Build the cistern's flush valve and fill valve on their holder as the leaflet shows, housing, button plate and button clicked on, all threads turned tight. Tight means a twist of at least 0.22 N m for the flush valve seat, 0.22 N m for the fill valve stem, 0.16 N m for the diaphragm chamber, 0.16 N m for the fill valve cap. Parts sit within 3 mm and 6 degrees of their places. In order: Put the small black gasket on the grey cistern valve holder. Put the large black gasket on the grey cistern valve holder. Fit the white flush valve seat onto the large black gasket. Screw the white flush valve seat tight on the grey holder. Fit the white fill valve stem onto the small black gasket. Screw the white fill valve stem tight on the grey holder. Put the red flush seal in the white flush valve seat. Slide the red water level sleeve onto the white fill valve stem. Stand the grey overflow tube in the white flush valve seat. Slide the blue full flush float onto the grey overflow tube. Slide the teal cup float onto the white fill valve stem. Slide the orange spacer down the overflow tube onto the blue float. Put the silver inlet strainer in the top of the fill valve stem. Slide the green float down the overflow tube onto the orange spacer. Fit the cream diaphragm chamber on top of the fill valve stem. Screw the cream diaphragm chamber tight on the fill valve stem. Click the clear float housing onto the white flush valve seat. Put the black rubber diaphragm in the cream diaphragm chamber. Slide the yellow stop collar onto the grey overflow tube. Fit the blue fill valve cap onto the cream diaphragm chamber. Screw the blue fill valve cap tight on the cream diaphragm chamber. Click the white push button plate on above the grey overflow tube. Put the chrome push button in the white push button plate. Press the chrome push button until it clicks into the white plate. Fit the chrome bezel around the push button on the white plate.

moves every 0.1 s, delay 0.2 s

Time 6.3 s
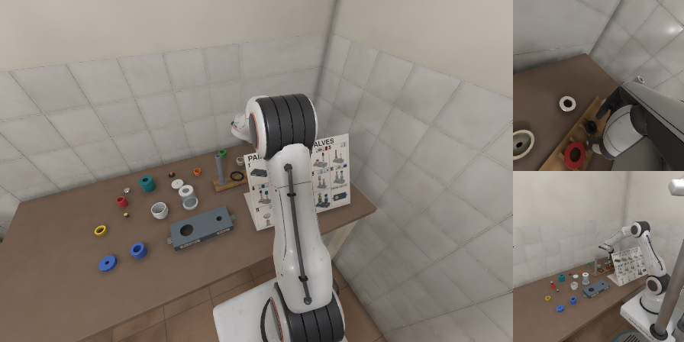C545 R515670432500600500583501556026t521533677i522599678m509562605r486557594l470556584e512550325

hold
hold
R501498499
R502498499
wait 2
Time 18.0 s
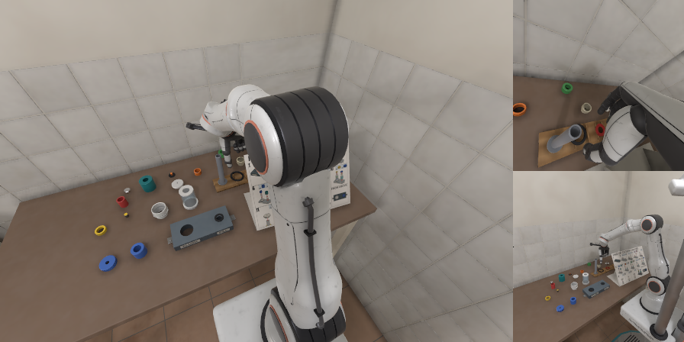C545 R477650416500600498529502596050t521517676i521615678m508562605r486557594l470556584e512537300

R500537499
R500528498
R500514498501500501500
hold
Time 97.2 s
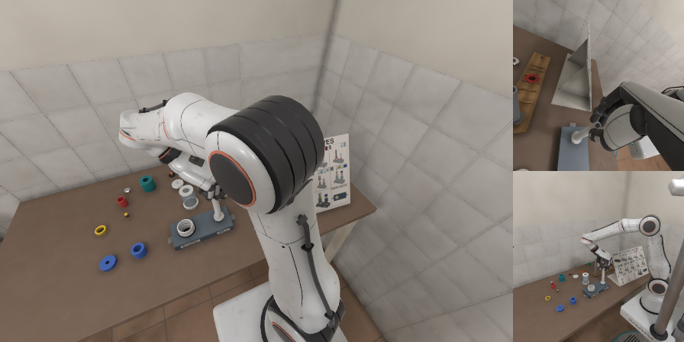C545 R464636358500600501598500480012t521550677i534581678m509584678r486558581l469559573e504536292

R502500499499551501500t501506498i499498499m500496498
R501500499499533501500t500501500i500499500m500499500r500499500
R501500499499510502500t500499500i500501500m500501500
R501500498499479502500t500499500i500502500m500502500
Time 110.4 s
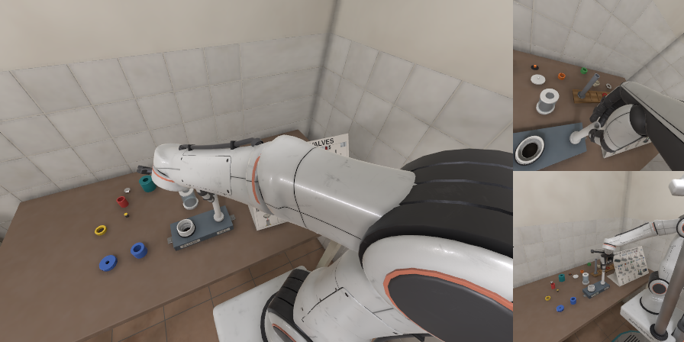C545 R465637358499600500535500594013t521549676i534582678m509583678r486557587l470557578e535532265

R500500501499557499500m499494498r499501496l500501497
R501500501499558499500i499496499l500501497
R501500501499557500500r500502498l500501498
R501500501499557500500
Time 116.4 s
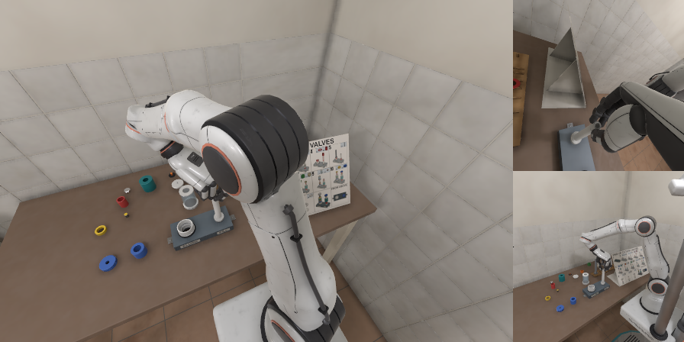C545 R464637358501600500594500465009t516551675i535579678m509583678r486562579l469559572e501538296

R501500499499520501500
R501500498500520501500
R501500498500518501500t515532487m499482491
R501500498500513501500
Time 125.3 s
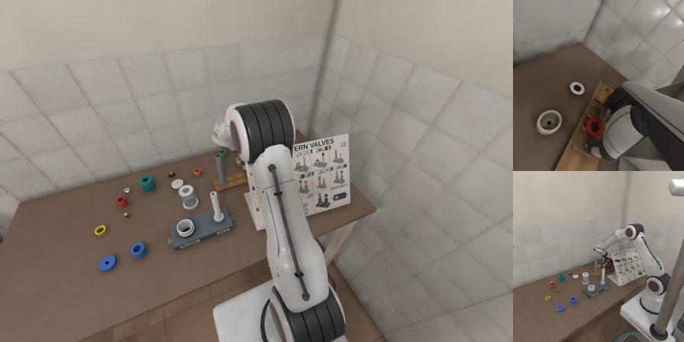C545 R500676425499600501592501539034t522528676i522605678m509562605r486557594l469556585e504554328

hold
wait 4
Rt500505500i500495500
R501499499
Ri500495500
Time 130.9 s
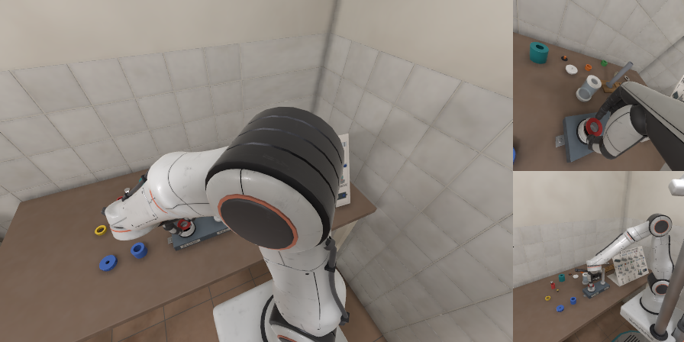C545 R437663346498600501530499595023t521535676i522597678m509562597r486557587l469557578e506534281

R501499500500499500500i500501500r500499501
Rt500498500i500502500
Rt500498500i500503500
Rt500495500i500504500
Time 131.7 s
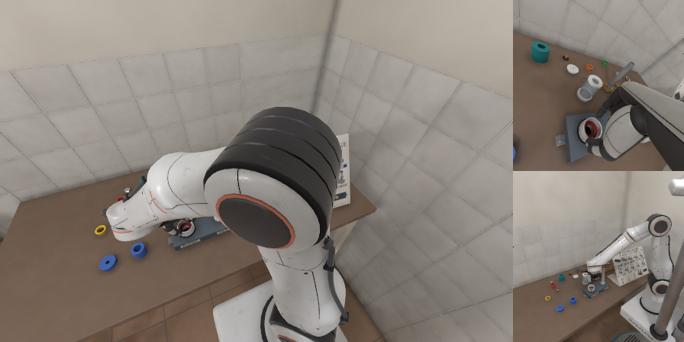C545 R437663346499600501529499596033t521529676i522604678m509562599r486557589l469557580e506534281

R500471500500498501500t500502500m500500503r500500504l501499504
R494455503501492502500t500505500i499496500
R486448507501486503500
R473449513500479505500t500503500i499496500
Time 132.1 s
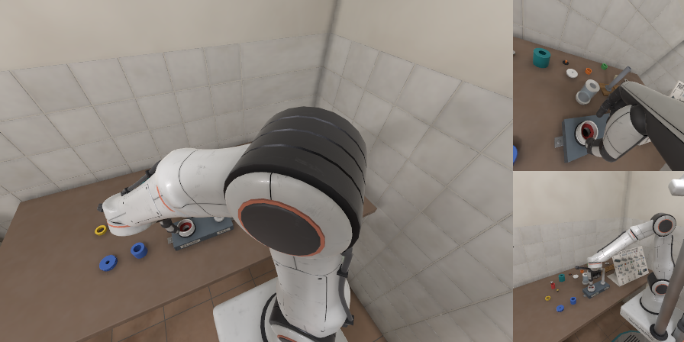C545 R436655346497600501526499597033t521529676i522605678m509561605r486557593l470556584e510533279

R463459518500473506500i500499500m500501500
R456471522499470507500t500503500i500497500m500501497r500501497l500500497
R455483522499471508500t500499500i501500500m500501500r499500500l501500500
R460491521499475508500t500502500i500496500m500500499r500500499l500500499
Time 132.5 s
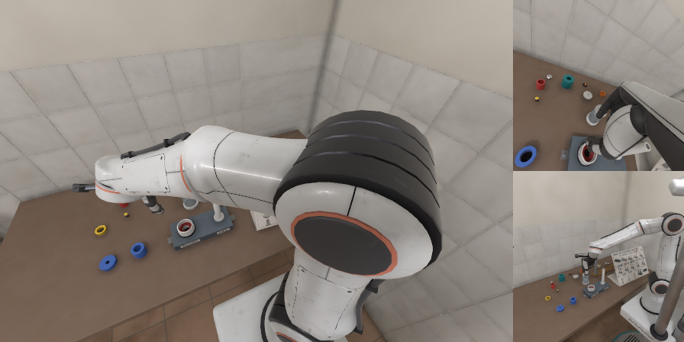C545 R422636352490600499491500600028t521533676i521602678m509562605r486557594l470556584e520531276

R468496517499480507500t500499500i500499500m500500502r500500501l500500502
R474499515499483506500t501502500i500498500m500500501l500500501
R477501513499485506500t500499500i499500500
R479503512498487505500m500500501
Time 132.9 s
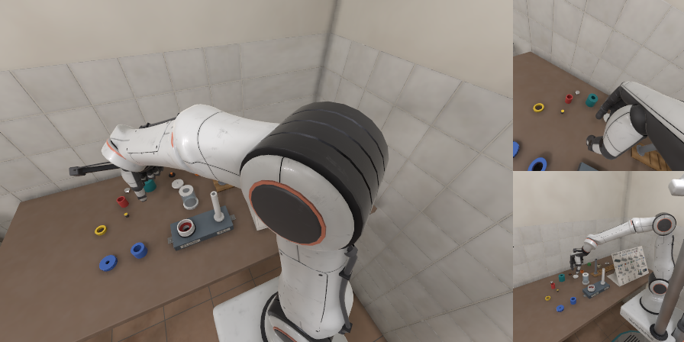C545 R405632359484598491456501590026t521534676i522600678m509562604r486557593l470555584e514532281

R480504511498488505500t500499500
R480505511498488505500
R479506511498488504500
R477508511497487504500
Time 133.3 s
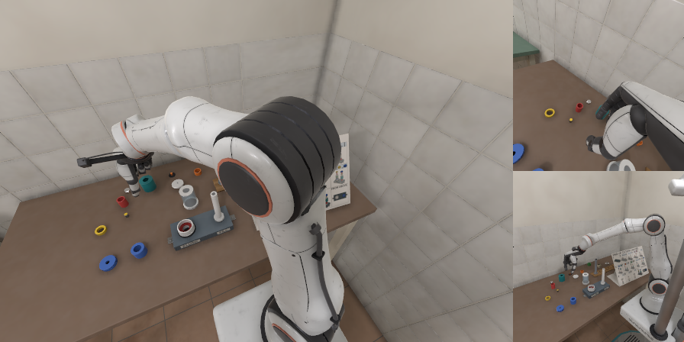C545 R395633364481597485438500579026t521533676i521600678m509561605r486557593l470555584e507535288

R475510513497485504500
R471515515496482504500
R466518517495480504500
R465521516494479505500
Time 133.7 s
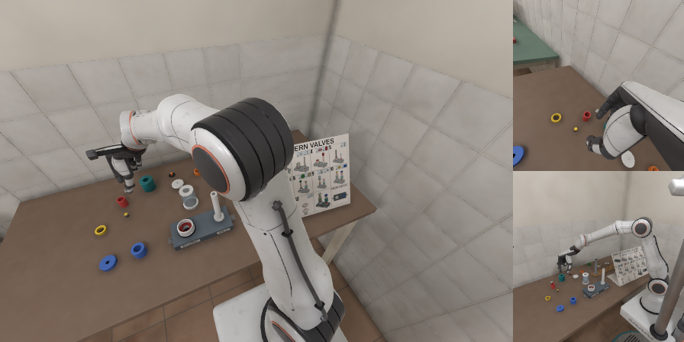C545 R384636369482596478423500563026t521533676i521600678m509561605r486557593l470555584e497540299

R468522515494481504500
R473523513495483504500
R477524510496485503500
R481526508496487503500
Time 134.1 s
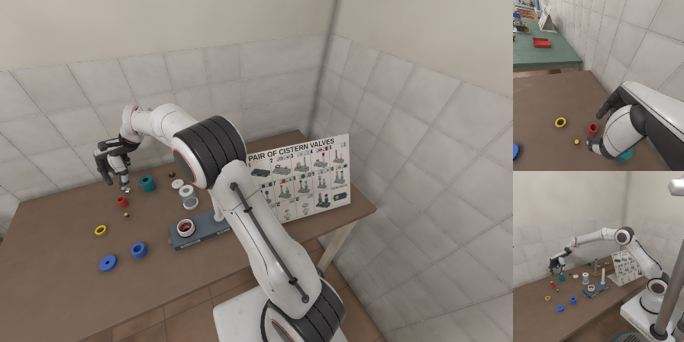C545 R370645375488593466407501537026t521533676i521600678m509561605r486557593l470555584e482557317

R484529507496488502500
R489530505496490502500
R494530502497494502500
R499524500498497501500
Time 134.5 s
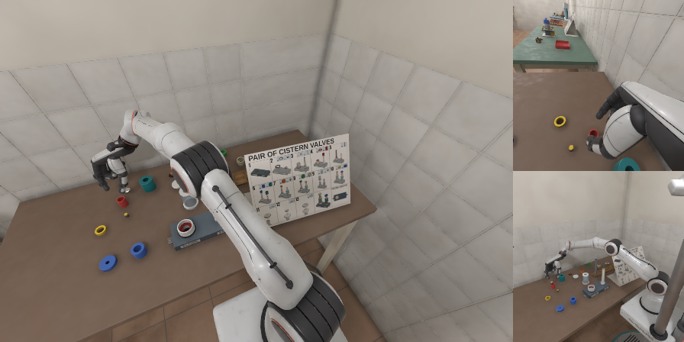C545 R361656378494591460401501516026t521533676i521600678m509561605r486557593l470555584e471579329

R501511499
hold
hold
hold
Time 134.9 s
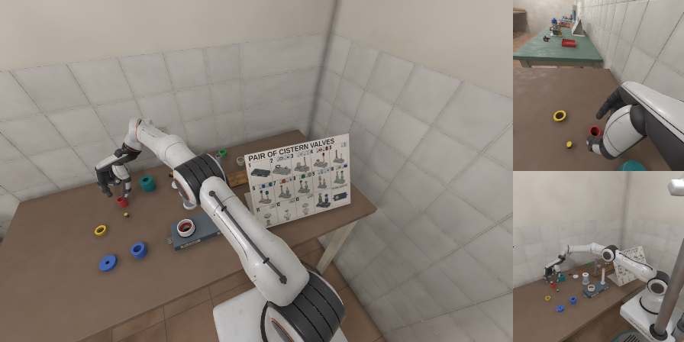C545 R360664378495590457401500511026t521533676i521600678m509561605r486557593l470555584e468592333

R501508500500501501500
R501516501
R501518500
R501515500t500502500i500497500
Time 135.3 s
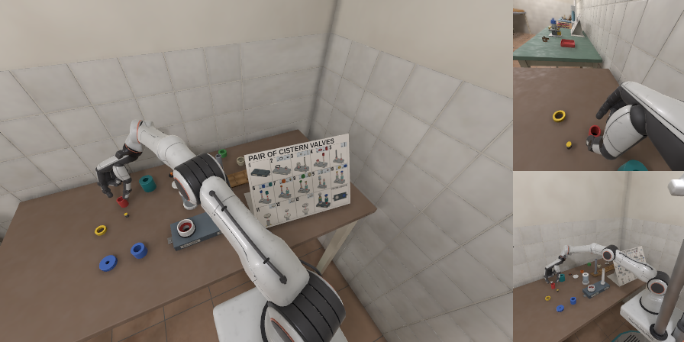C545 R360666379494590457401500512026t521533676i521600678m509561605r486557593l470555584e468591333

R501511499t500504500i500495500
R501507499t500504500i500495500
R501502499t500504500i500494500
Rt500503500i500494500
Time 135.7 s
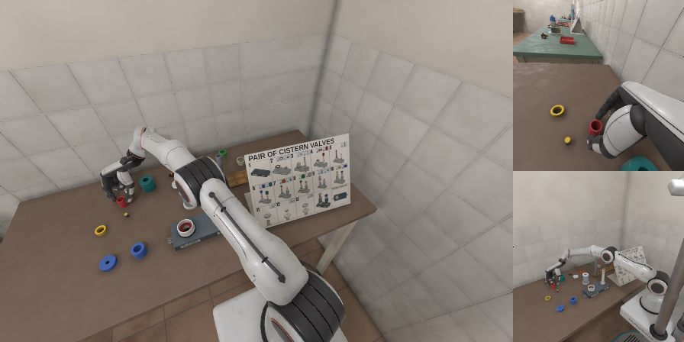C545 R360673379494590457401499512022t521536676i521597678m509561605r486557593l470555584e467595334

Rt500503500i500494500
Rt500503500i501494500
Rt500504500i501494500
Rt500502500i500497499
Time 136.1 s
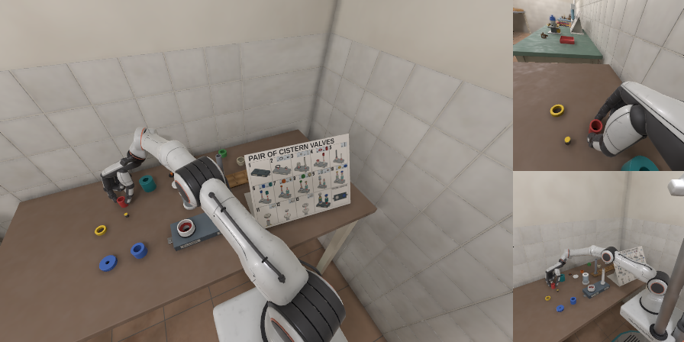C545 R360673379494590457401499513015t522540676i522590678m509562605r486557593l470555584e467595334

Rt500506499i500494498m500500497r500500498l501500498
Rt501509498i501491497m500499495r500500496l501501496
R502491499t500510497i501491497m500500495r500500496
R502477499t501512497i502489497m500500495r500500496l501501496
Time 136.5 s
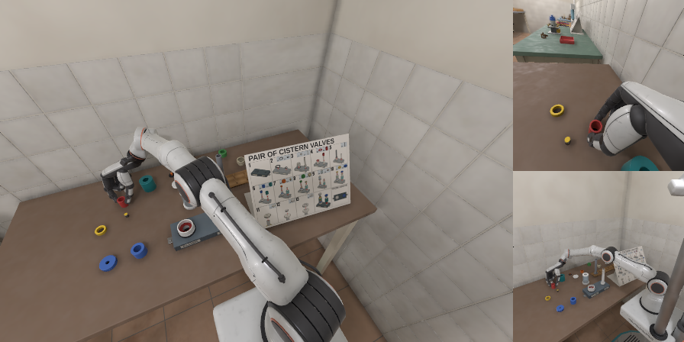C545 R360673379494590457401499513014t522540677i522588678m509562604r486557592l470556583e467595334

R510462498501498500500m500500495r500500496l501501497
R523454496501496500500t501511498m500500496r500501496l500501497
R535453493500494500500m500500496r500501496l500501497
R544457491499493500500m500500496r499501496l500501497
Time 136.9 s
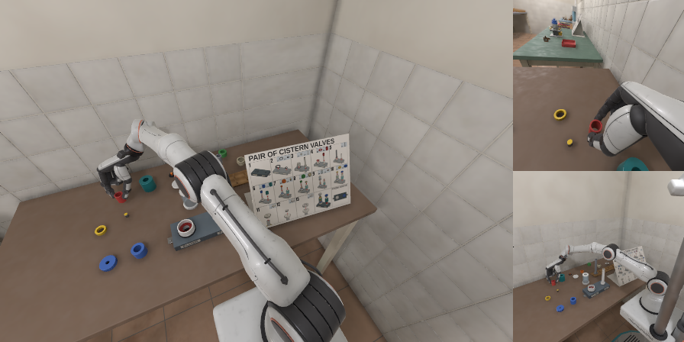C545 R363662378495591458401499511013t521541676i522588678m509562597r486557587l470557578e469589333

R549463490499492499500m500500496r499501496l500501497
R553467489499492499500m500500496r499501497l500501497
R555470488499492499500
R556472488499491499500m500502498r500502498
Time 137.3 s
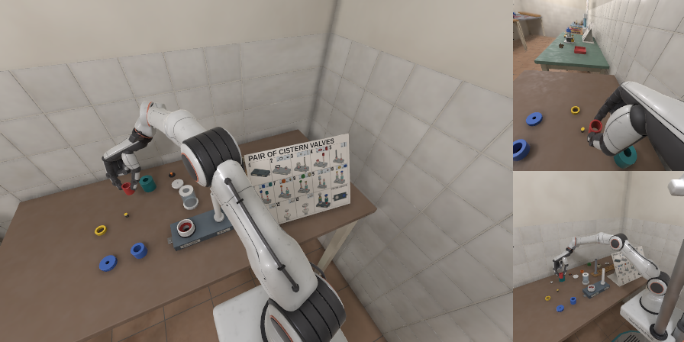C545 R381645375498591458400498502013t521541677i522588678m509562592r486559582l469559574e479570329

R557474488499491498500
R558476488498491498500
R558478488498491498500
R558480488498491498500
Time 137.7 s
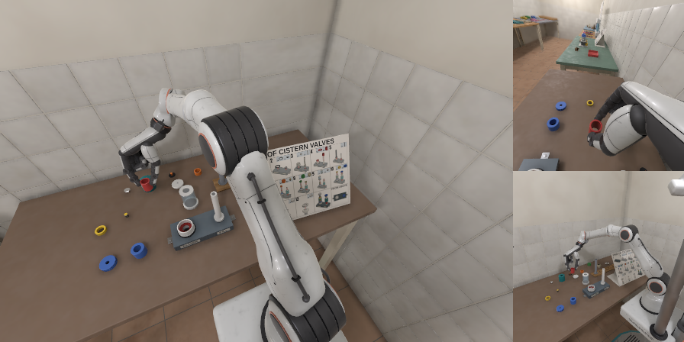C545 R405634370502591459400498491014t521541677i522588678m510564589r486560580l469559573e491555322

R559481488498491498500
R560482488498491498500
R559484488498491498500
R560486487499490498500
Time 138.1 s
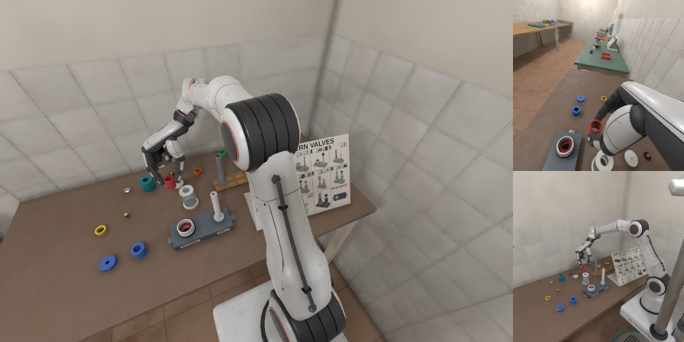C545 R430626365506591459402498480014t521541677i522588678m510564589r486560580l469559573e503546315

R556490488498490498500
R552494489498491498500
R540502492498493498500t502511497i501490497m500500499r500501499
R524511494498494498500
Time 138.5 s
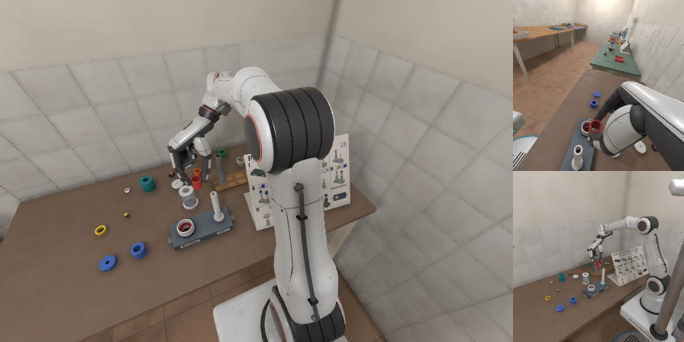C545 R454621360511591460405498468014t521541677i522588678m510564589r486560580l469559573e511540309

R510514497
hold
hold
hold
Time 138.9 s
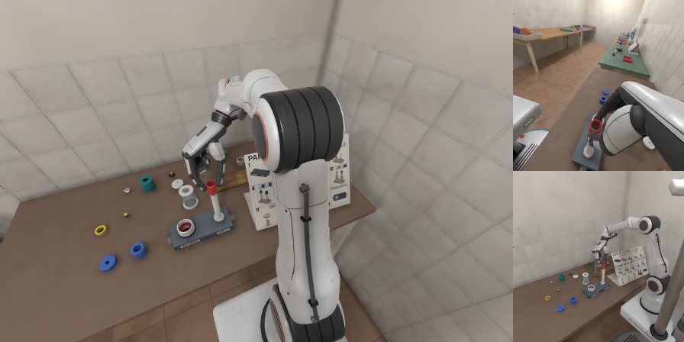C545 R463625358514590460407498462014t522541676i522588678m510564589r486561579l469559572e514539308

R502500499
R502501499
R502503499499500499500
R501505499
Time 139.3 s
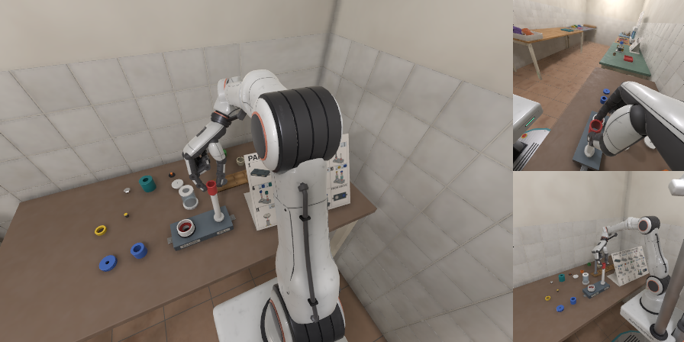C545 R464625358515590460408499462014t522541676i522588678m510564589r486561579l469559572e514540308

R501505499
R501505499
R501505499
R501505499
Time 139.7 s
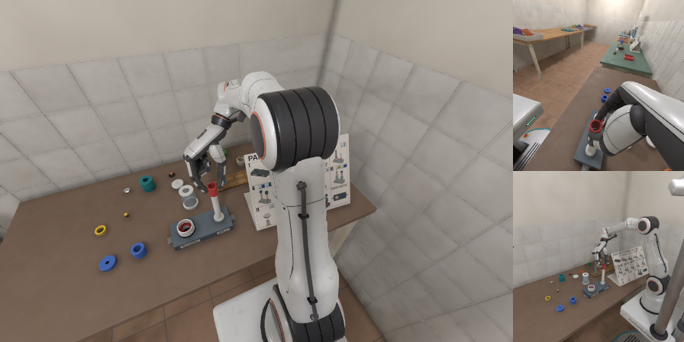C545 R464628358516590459408499462014t522541676i522588678m510564589r486561579l469559572e513540309

R501504499
R501504500
hold
R501500499
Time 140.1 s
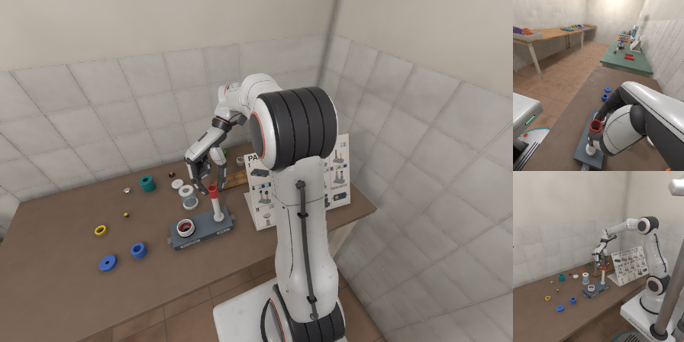C545 R464630358516590459408499462014t522541676i522588678m510564589r486561579l469559572e513540310

hold
hold
R501515499
R501531499
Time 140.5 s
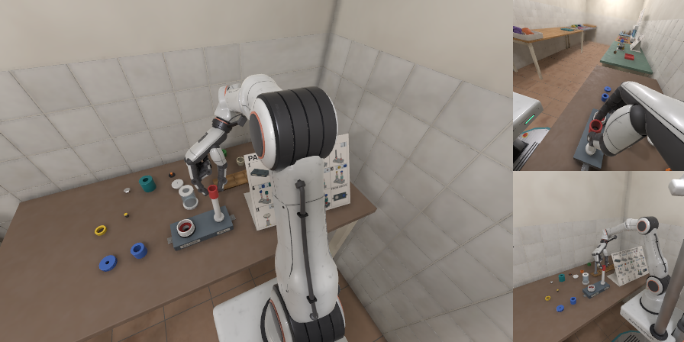C545 R464630358516590459408499462014t522541676i522588678m510564589r486561579l469559572e513540310

R501540499
R501540500
R501537499
R501532499
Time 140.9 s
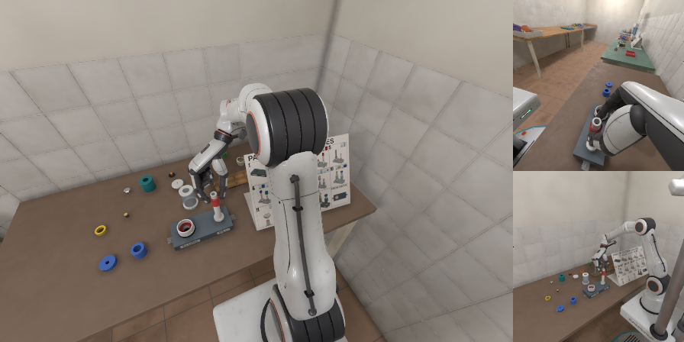C545 R464644358516589458408499462014t522541676i522589678m510564589r486561579l469559572e512543314

R501527499
R501522499
R501515499
R501510499t501508498i501492498
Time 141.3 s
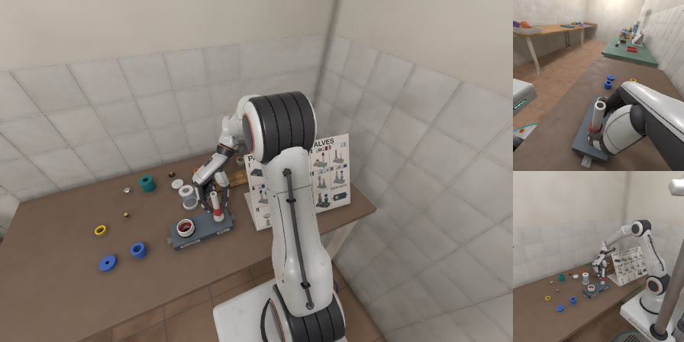C545 R464657358517589458408499462014t522541676i522589678m510564589r486561579l469559572e510547320

R501505500501499501500t500503499i500497499
Rt500499500i500501500
R501499499500499500500t500499500i500501500
Rt500498500i500501500
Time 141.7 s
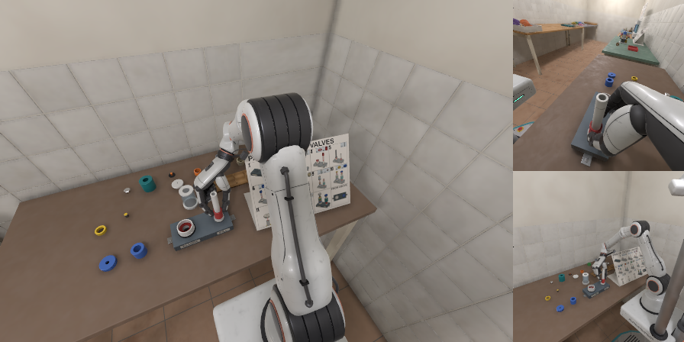C545 R464662359516590459408499461015t522541676i522589678m510564589r486561579l469559572e509548322

Rt500498500i500502500
Rt500495500i500507500m500499502r500499502l500499502
Rt500494500i500508500m500500503
Rt500496500m499498510r500497508l501497507
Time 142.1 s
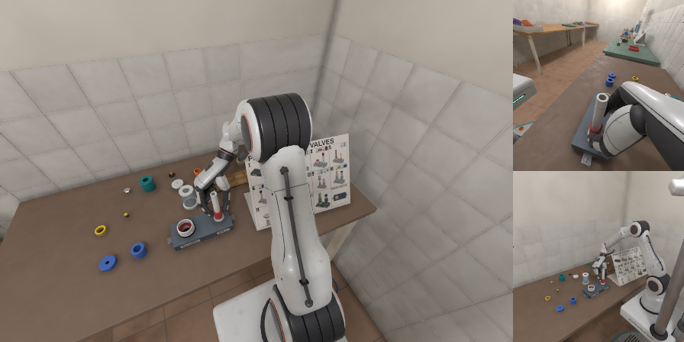C545 R464662358517590459408499461018t522538676i522592678m510564589r486561579l469559572e509548322

Rm499501510r500498506l501498505
R501494499m499500509
R501480499m500500503r500500503l500500502
R500465500m500500503l500500502
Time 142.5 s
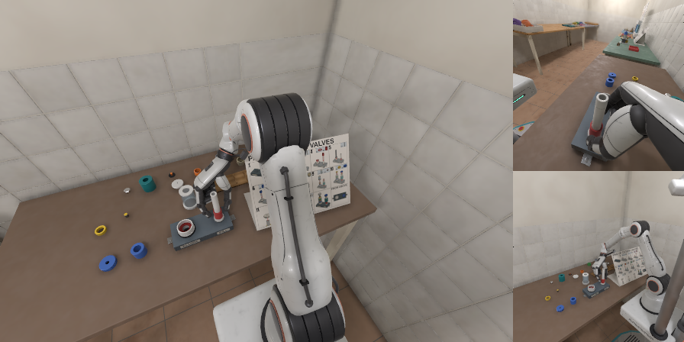C545 R464661358517590459408499461027t522534676i522600678m509563599r486558587l469556579e509548322

R500451500m500500503r500500503l501500502
R501444502501502500500r500500503l501500502
R501443507503507500500m500500502r500500503l500500502
R501449517505514501500t500504500i500494499m500500502r500499503l500499503
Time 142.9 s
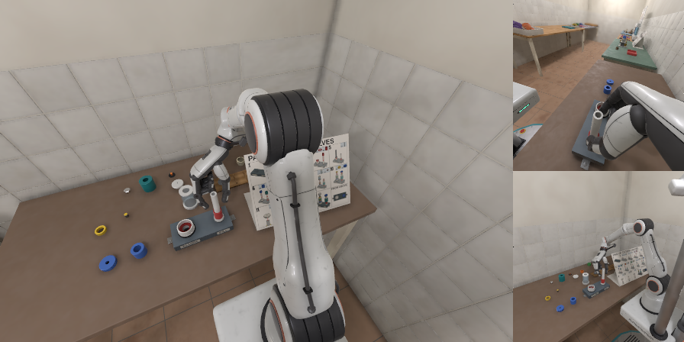C545 R464645359516590460408499461027t522533676i522600678m509562603r486558590l470556581e511544316

R501459534508522501500
R501473546511529500500t500504500
R500482553514532499500t500501500i500499500
R499488554515532498500t499499500i499501500
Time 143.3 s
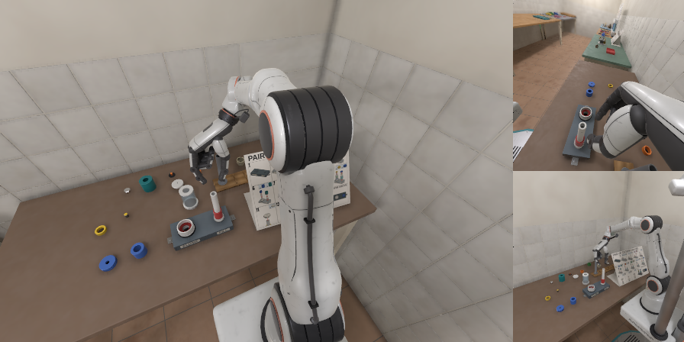C545 R463626370506594466401501485020t522537676i522595678m509562605r486557594l469555584e516538307

R499494555516532497500t499500500i499500500
R498500552515531495500t500504499i500496499m500500498r500501498l501501499
R497506546514528494500t501508498i501492498m500499495r500500496l501501496
R497512535512523495500t500499500i500502500m500500501r500500501l500500501
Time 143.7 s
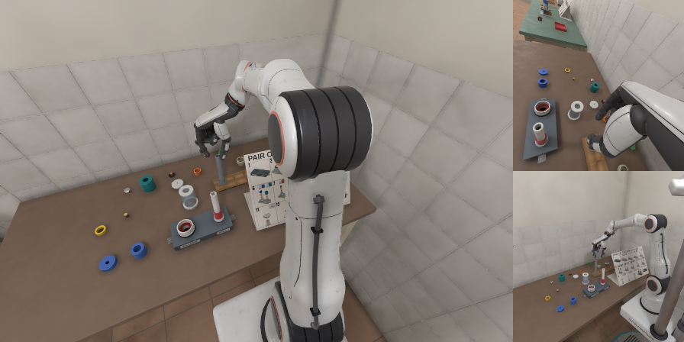C545 R462622395499599484406504533020t521537676i521595678m509562605r486557594l470555584e519536302

R498518520509515496500t500500501i500501501m500500502r499500501l500500501
R500518507506507498500t500503500i500498500m500500498r499501498l500500499
R500510501504503499500t501508499i501492499r500500496l501501496
Rt500497501i499502501m500500502r500500502l500500502
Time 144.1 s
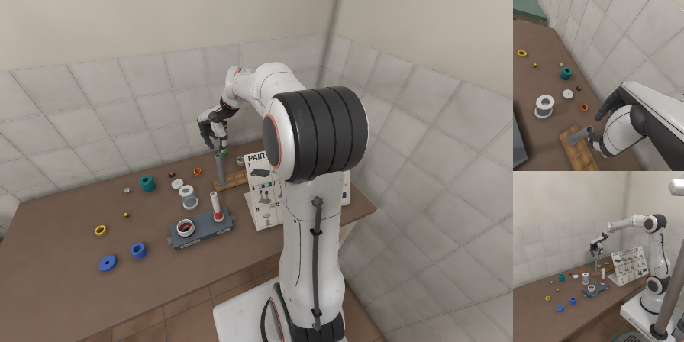C545 R461628408503600494419506559016t521540676i522594678m509562604r486557593l470556584e517536301

Rm500500503r500500503l500500503
R501500499m500500503r500500503
R501504499l501500501
R501512499501500501500
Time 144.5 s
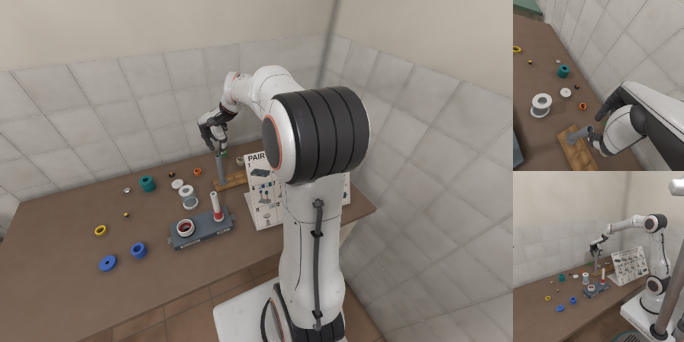C545 R461630408503600497420505560017t522540677i522594678m509561604r486557593l469556584e517536300

R502519499
R502519499
R501516499t500506500i500494500
R500511499
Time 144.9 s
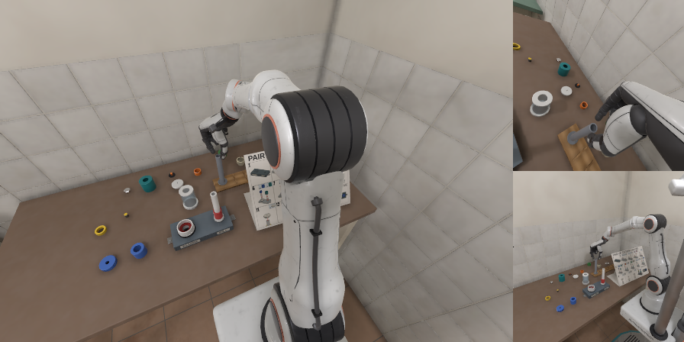C545 R461636408503600498420504560018t521539677i522594678m509561605r486557594l470556585e517536301

R501506499501499500500t500506500i501493500
R501502498t500505500i501493500
Rt500505500i501493500
Rt500504498i500495498l500500499
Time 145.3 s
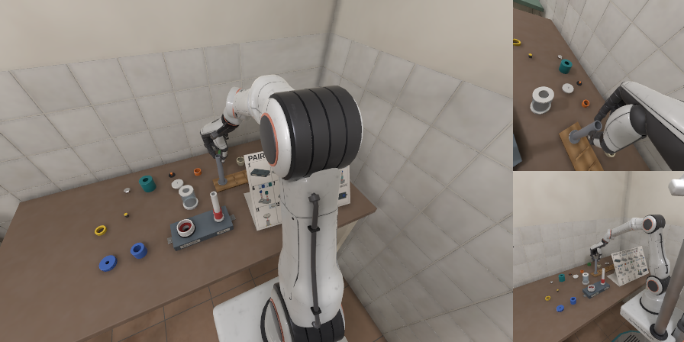C545 R461640408503600498420503560009t522545677i522588679m509561605r486557594l470556585e517537302

Rt501509497i501492497m500500496r500500496l500500497
Rt501514495i502488495l501500496
Rt501513496m500500495r500500496l501501496
Rt501513496i502487496m500500495r500500496l501501496
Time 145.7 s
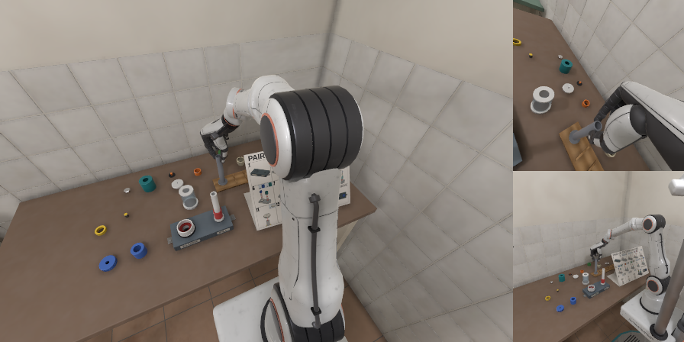C545 R461640408503600498420503560007t522545677i522586678m509562603r486557591l470556583e517537302

Rt501513497r500500496
Rm500500496r500501496l500501497
Rm500500496r500501496l500501497
hold
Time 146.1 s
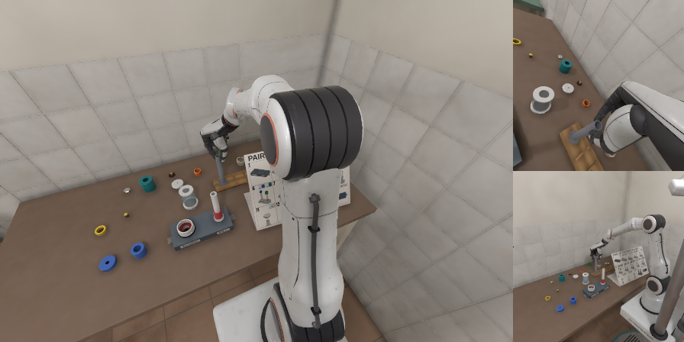C545 R461640408502600498420503560007t522546676i523586678m509562597r486557586l470557578e517537302

Rm500500496r499501496l500501497
hold
R500498499m500501497r499502498l500501498
R500487499
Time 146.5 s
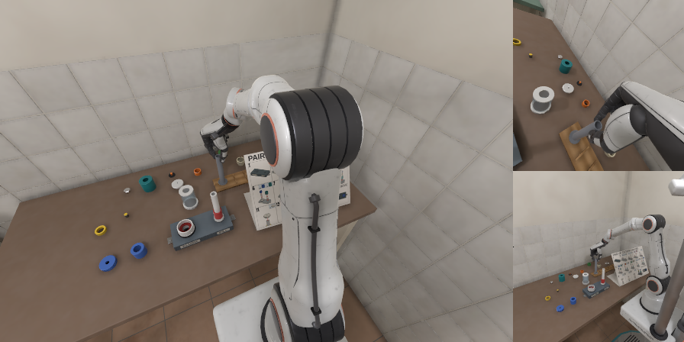C545 R461640408503600498420503560007t522546677i523586678m510562592r486558581l469558574e517537302

R500472498m500502498r500502499l500501499
R498460491
R493458480
R486464465
